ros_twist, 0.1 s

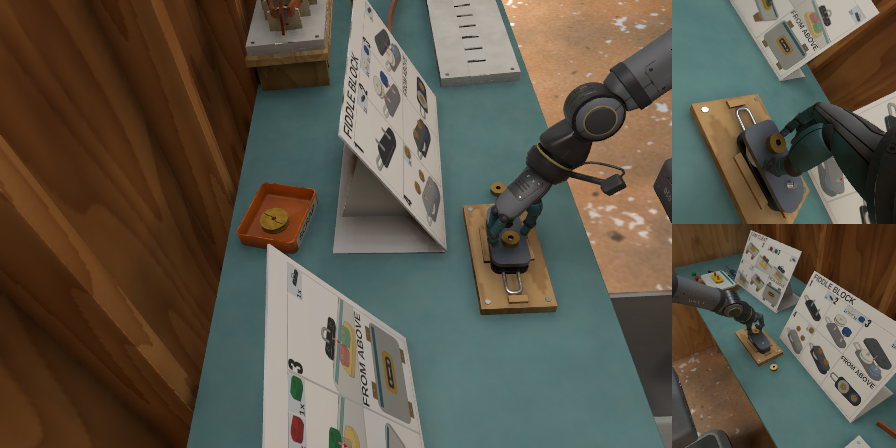R 495 106 64, -1 -1 -100, 93 37 -1, 24, tips 12 14 105, 13 65 105, 5 36 62. Base. Camera 677 622 724, 10 -65 -76, -99 -2 -12

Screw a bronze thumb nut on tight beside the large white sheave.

twist: {linear: {x: 0.002, y: 0.004, z: 0.001}, angular: {x: -0.01, y: 0.01, z: 1.89}}
gripper: {position: 0.025}
thumb: {thumb_x: 0.000, thumb_y: 0.000, thumb_z: 0.000}
index: {index_x: 0.000, index_y: 0.000, index_z: 0.000}
middle: {middle_x: 0.000, middle_y: 0.000, middle_z: 0.000}
cmd_vel: {linear: {x: 0.000, y: 0.000}, angular: {z: 0.00}}
